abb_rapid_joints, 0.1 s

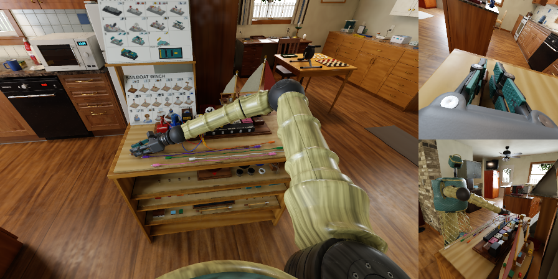R joints 100 42 54 98 39 -15 50, 842 -35 42, 38 86 -35, 92 -40 0, 17. Torso joints 621. Base. Head -29 39. Camera 124 -43 620, 67 -38 -64, -49 -87 0
MoveAbsJ [99.9,41.7,54.4,98.4,38.6,-14.8,49.7], vmax, fine, tool0;
g_MoveTo 17.3;
Set_torso [621.0];
Set_base [0.0,0.0,0.0];
Set_head [-29.5,39.5];

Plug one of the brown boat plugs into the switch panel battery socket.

MoveAbsJ [99.6,41.7,54.6,98.3,38.6,-14.7,49.5], vmax, fine, tool0;
g_MoveTo 8.4;
Set_base [0.1,0.0,0.0];
